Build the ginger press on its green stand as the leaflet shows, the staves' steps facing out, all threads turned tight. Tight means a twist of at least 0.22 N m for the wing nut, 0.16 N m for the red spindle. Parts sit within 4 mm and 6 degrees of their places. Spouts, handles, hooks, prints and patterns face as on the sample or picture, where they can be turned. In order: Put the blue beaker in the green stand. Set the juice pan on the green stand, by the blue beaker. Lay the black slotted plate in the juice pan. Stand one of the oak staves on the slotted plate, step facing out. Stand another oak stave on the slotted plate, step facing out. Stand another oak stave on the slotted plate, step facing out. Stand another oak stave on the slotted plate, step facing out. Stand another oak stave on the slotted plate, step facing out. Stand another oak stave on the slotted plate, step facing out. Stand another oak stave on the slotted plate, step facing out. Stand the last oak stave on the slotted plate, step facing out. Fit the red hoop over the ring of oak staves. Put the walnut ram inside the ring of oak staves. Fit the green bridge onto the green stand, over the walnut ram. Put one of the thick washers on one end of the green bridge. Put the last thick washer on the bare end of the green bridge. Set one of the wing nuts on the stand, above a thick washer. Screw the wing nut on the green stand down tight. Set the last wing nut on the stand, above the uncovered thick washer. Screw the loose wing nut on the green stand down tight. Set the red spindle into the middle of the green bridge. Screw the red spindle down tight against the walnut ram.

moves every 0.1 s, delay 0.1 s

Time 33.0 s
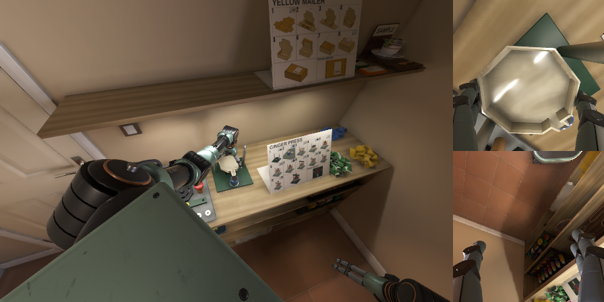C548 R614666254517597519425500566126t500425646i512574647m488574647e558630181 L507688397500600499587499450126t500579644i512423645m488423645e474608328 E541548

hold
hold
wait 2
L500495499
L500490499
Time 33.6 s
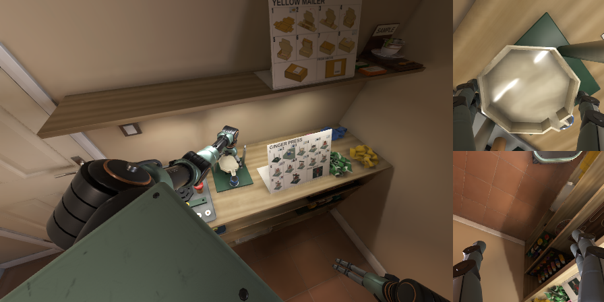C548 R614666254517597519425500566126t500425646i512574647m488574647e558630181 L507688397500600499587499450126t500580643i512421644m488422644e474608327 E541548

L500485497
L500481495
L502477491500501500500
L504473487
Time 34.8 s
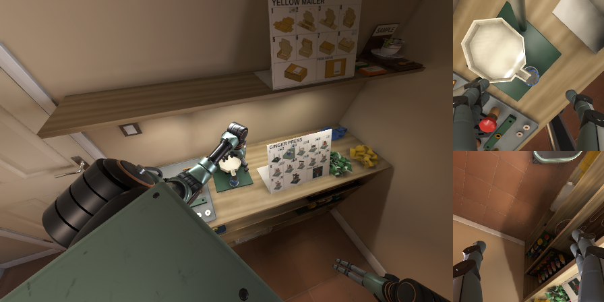C548 R614666254517597519425500566126t500425646i512574647m488574647e557630182 L514666374500600500578500437115t500566645i512435647m488433647e464621312 E541548

L459504477499514500500t500493500i500511500m500511500
L453505480499514500500t500494500i500511500m500511500
L450505484500513500500t500494500i500511500m500512500
L449506487500512500500t500493500i500511500m500511500
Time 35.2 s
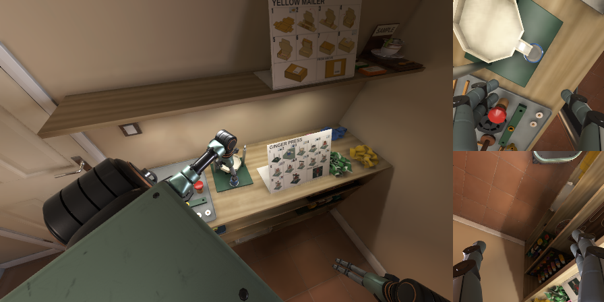C548 R614666254517597519425500566126t500425646i512574647m488574647e558630182 L499668363500600500564500423093t500558646i512449647m488447647e446623306 E541548

L448506488500513500500t500492500i500511500m500512500
L449507488500513500500t500491500i500512500m500512500
L449508488500515500500t500491500i500512500m500512500
L451509489499516500500t500491500i500506500m500511500
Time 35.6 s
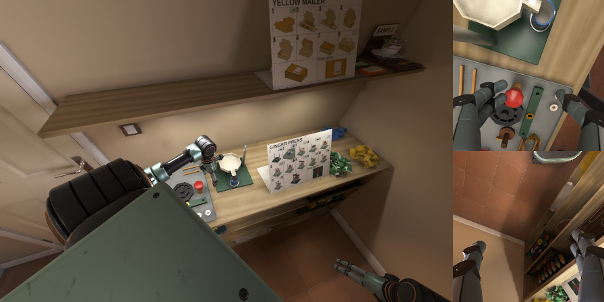C548 R614666254517597519425500566126t500425646i512574647m488574647e558630182 L478671358500600500549500413071t500550646i512462647m488461647e418610306 E541548

L454510490499516500500t500491500i500505500m500505500
L456512490500517500500t500489500i500504500m500504500
L460514491500518500500t500488500
L463516493500518500500t500498499i500503499m500504499
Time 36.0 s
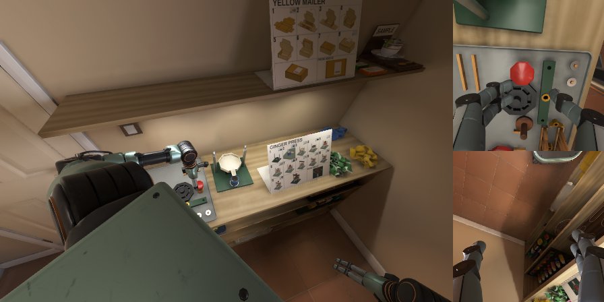C548 R614666254517597519425500566126t500425646i512574647m488574647e558630182 L459676354500600500527500404052t500539646i512469647m488470647e400587311 E541548

L467519496500517499500t500491498i500509498m500509498
L468522498500517499500t500497499i500502499m500502499
L472524502501514500500t500488498i500507499m500506499
L479525506501510500500t500499501i500496501m500496501
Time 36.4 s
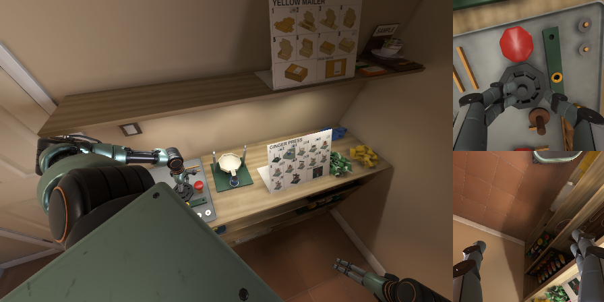C548 R614666254517597519425500566126t500425646i512574647m488574647e558630182 L444684353500600500502500400037t500530645i512476646m488476646e396576313 E541548

L487522506500506500500t500501501
L494516504
L499509502
hold
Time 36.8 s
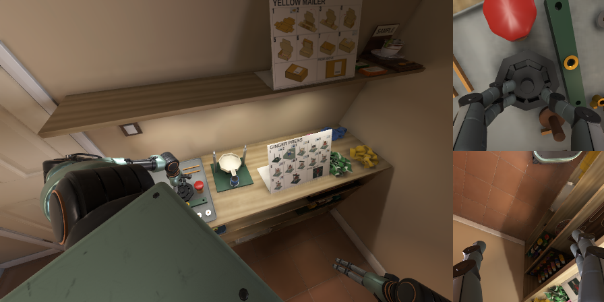C548 R614666254517597519425500566126t500425646i512574647m488574647e559630182 L438694355501600499492499400038t500528645i512473647m488473646e398588306 E541548

hold
hold
hold
hold
hold
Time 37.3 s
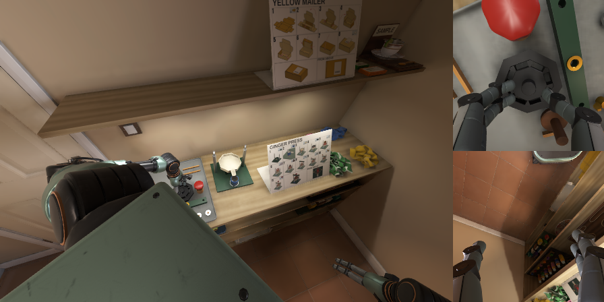C548 R614666254517597519425500566126t500425646i512574647m488574647e558630182 L438695356500600500492500400040t500529645i512472647m488472646e399590305 E541548

L499499498
hold
hold
L500500499
L500504499
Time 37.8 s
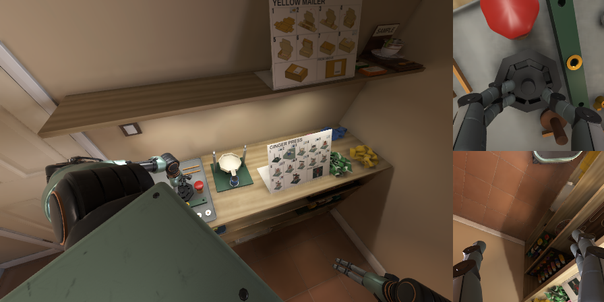C548 R614666254517597519425500566126t500425646i512574647m488574647e558630182 L438695356500600500492500400040t500529645i512472647m488472646e398589305 E541548

L500510499t500496500i500504500m500504500
L500512499t500495500i500505500m500505500
L500511499i500505500
Lt500495500i500505500m500505500
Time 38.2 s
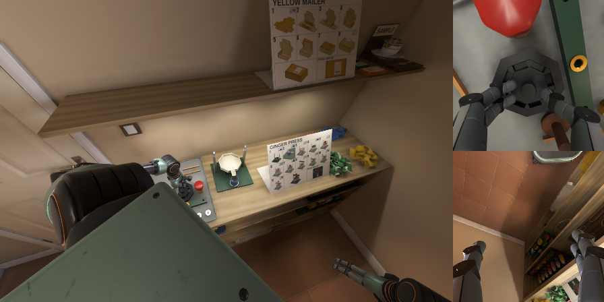C548 R614666254517597519425500566126t500425646i512574647m488574647e558630182 L438698356500600500492500400034t500526645i512475647m488475646e400594303 E541548

L500501499t500495500i500505500m500505500
Lt500495500i500505500m500505500
Lt500495500i500505500m500505500
Lt500501500i500505500m500505500
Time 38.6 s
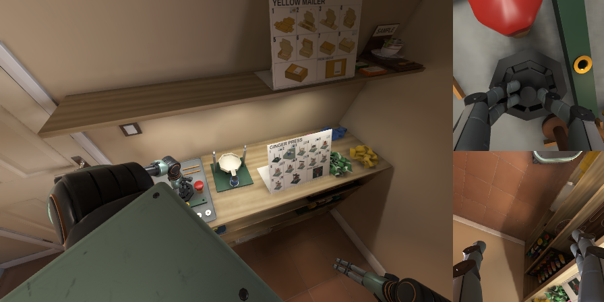C548 R614666254517597519425500566126t500425646i512574647m488574647e558630182 L438700356500600500492500400024t500521645i512480647m488480646e401596302 E541548

Li500505500m500505500
Lt500495498i500503499m500503499
Lt500483494i500509496m500509496
L500499498t500473488i500515493m500515493
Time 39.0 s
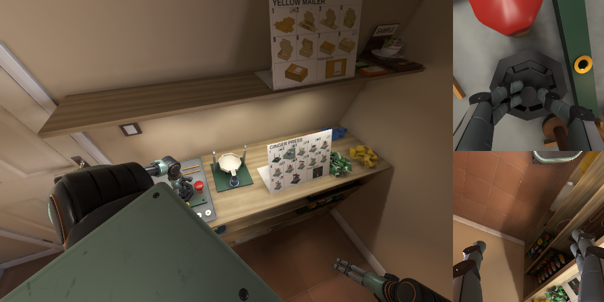C548 R614666254517597519425500566126t500425646i512574647m488574647e558630182 L438700356500600500492500400019t500520645i512484647m488484647e401596302 E541548

Lt500473487i500518492m500518492
Li500519492m500519492
hold
L500497499
L500491499
